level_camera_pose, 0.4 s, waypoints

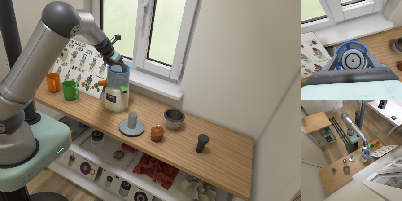R -109 479 1045, 38 77 52, 80 1 -60, 87. Camera 749, 8 54 84, 99 -14 0
R473620511538577552580501440087

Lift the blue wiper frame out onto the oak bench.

R473601511538577552580501440110
